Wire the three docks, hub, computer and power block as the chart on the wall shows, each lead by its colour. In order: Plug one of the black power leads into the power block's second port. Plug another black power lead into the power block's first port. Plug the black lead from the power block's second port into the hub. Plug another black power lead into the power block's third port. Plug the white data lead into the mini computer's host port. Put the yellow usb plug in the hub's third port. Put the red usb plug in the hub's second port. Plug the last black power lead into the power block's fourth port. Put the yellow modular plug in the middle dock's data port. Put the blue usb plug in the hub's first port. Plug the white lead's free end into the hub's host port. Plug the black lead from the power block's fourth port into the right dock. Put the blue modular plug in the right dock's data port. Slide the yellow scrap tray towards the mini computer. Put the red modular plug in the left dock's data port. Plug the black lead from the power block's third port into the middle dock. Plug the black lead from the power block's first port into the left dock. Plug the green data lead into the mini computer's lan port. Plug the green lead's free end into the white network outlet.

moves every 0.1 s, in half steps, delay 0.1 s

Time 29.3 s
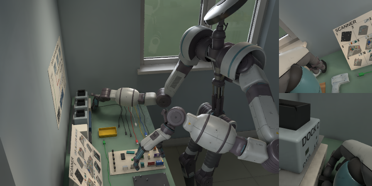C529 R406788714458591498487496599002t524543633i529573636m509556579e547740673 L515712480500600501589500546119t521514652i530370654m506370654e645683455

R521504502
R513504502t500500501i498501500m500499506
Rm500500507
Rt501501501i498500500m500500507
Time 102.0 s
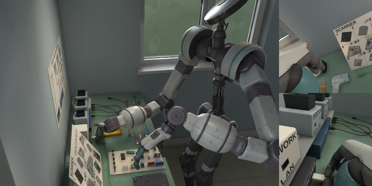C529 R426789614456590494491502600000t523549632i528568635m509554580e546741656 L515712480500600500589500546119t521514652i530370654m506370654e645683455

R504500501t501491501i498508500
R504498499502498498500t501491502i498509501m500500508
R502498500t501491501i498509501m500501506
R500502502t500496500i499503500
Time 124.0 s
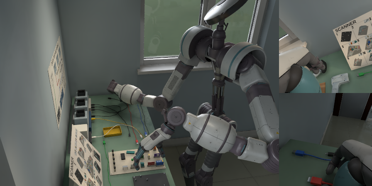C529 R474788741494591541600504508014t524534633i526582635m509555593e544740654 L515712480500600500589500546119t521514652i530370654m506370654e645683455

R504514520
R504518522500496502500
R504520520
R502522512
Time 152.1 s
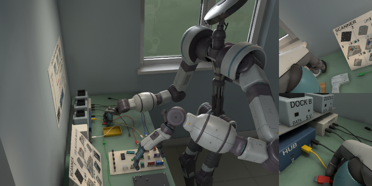C529 R436794664463591480460503591007t524539633i526578635m509555593e574742695 L515712480500600501589500546119t521514652i530370654m506370654e645683455

Rt500501500i500495500
Rt500503500i501495500
Rt501503498i501496498m500500499
Rt501511495i502490495m500500496
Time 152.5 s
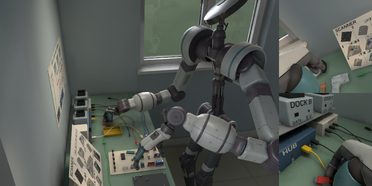C529 R436794664463591480460504591004t524539634i527573636m509555593e573742696 L515712480500600500589500546119t521513652i530370654m506370654e645683455

Rt502517492i503484491
R500496500t502518491i503483490m500500496
R502490500t502518492m500500496
R500482500i503482490m500500496
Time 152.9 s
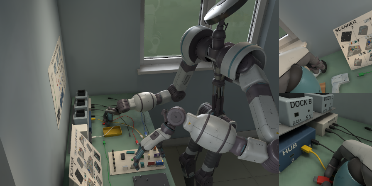C529 R436793664463591480460504591002t525541633i528573636m509555589e573742696 L515712480500600500589500546119t521514652i530370654m506370654e645683455

R500474500m500500496
R500468500t502518491m500500496
R500468500
R500478500t503519490i504481489m500500496
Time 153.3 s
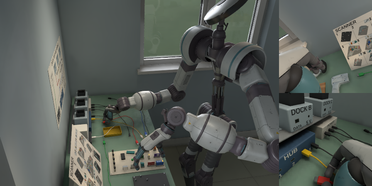C529 R436789664463591480460504592002t523541634i527573636m509555584e574741696 L515712480500600500589500546119t521513652i530370654m506370654e645683455

hold
hold
Rm500501498
R498498498
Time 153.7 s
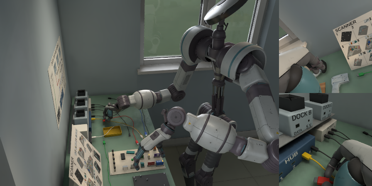C529 R436786664463591480460504592002t523542634i527572636m509555580e573741696 L515712480500600501589500546119t521514652i530370654m506370654e645683455

R487488496500504502500
R474478493502508502500e468500483
R470466489504520501500e454504462
R471466487508532499500
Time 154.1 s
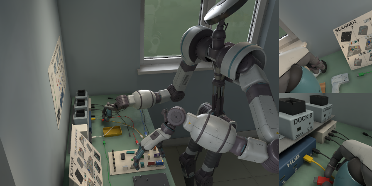C529 R434783663462591481462503593002t523542634i527572637m509556578e571741695 L515712480500600500589500546119t521514652i530370654m506370654e645683455

R469484485508540499500
R465506486510544500500
R468528490510540500500
R472536491508532499500
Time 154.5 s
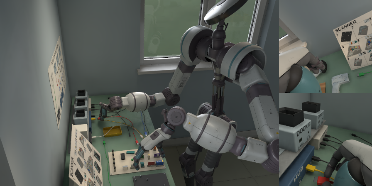C529 R427780661459591496487499599002t523542634i527572637m509556578e560743680 L515712480500600500589500546119t521514652i530370654m506370654e645683455

R479536496506524499500
R483526497504516499500
R493514497502508500500
R498504498
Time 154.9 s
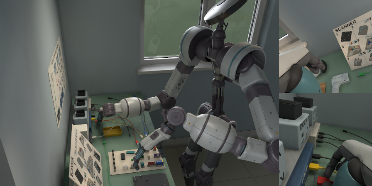C529 R422787661460591507505495600002t523542634i527572637m509556578e551742668 L515712480500600500589500546119t521514652i530370654m506370654e645683455

hold
hold
R490500500500502500500e488494500
R481498497e479492496
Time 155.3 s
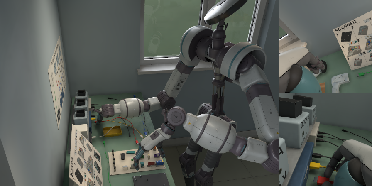C529 R422787660460591507506494600002t523542634i527572637m509556578e551742667 L515712480500600500589500546119t521513652i530370654m506370654e645683455

R479498496500502500500e478492492
R485502497e484496493
R487500496
R487498498
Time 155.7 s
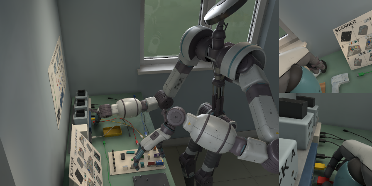C529 R418787660460591508507494600002t523542634i527572637m509556578e547741666 L515712480500600501589500546119t521514652i530370654m506370654e645683455

R491500498
R493500497
R493500497
hold
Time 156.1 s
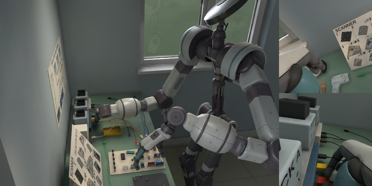C529 R417787660460591508507494600002t523542634i527573637m509556578e545740666 L515712480500600500589500546119t521514652i530370654m506370654e645683455

R493500497
R491500498
R489500496
R489500496
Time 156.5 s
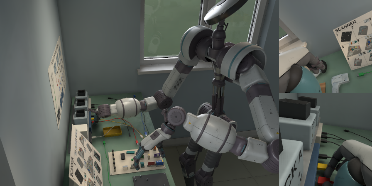C529 R416787659460591508507494600002t522542633i527573637m509556578e545740665 L515712480500600500589500546119t521514652i530370654m506370654e645683455

hold
R491502498
hold
hold
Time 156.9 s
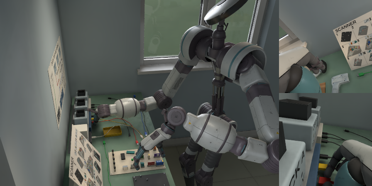C529 R416787659460591508507494600002t521542633i527573637m509556578e544740665 L515712480500600500589500546119t521514652i530370654m506370654e645683455

R498500500500500500500t505514494i502485492
R502500502t502505498i501495497
Rt500499500i501500500
R502502502502500500500i501501500
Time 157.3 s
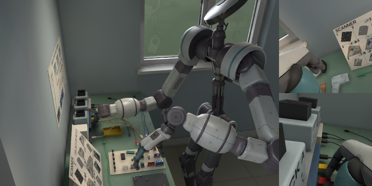C529 R416787659460591508507494600002t521542633i527573637m509556578e544740665 L515712480500600500589500546119t521514652i530370654m506370654e645683455

R509498502510492500500t500499500i500501500
R515498505516482499500t500498500i500502500
R520510507520476500500t501496500i499505499m500499505
R518518507520476500500t502496500i499505499m500498509
